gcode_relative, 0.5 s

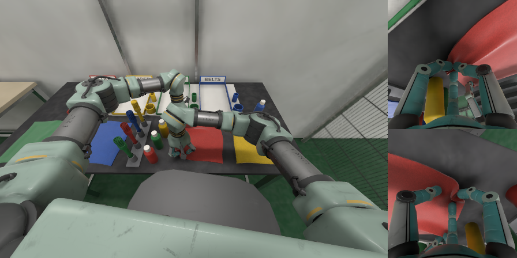R 384 113 833, 0 0 -100, 12 99 0, 32, tips 0 -32 144, 17 10 141, -18 10 141. L 519 145 846, -25 -6 -97, 15 -99 2, 5, tips 0 11 143, 9 -3 142, -11 -3 143. Base. Head 8 52. Camera 100 11 1383, 61 9 -79, 14 -99 0

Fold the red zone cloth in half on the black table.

T1 G91 G1 X0.0 Y0.0 Z0.0 A0.0 B0.0 C0.0 S57.0
T1 M100 (thumb) 0.0 -15.9 5.4
T1 M100 (index) 21.7 12.6 8.8
T1 M100 (middle) -21.3 12.6 8.9
T2 G91 G1 X-0.1 Y-0.2 Z0.1 A0.0 B0.0 C0.0 S10.2
M100 (base) 0.0 -0.1 0.0
